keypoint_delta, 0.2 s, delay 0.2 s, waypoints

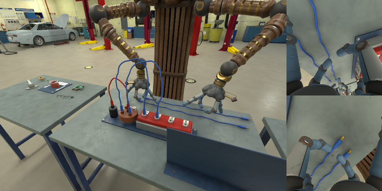R -25 551 896, 0 100 0, 59 0 81, 26, tips 0 -23 163, 146 0 157, 0 23 163, -145 0 159. L 371 511 675, -33 94 -6, 16 -1 -99, 26, tips 0 23 163, 143 0 160, 0 -23 163, -145 0 159. Base. Camera 592, -1 51 86, 100 2 0

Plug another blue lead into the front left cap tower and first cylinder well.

R500499500502501504497501496t500500501i501500499m500501499r497500497 L638504427533513525562512516i504500496m500500500r497500497 B500500500
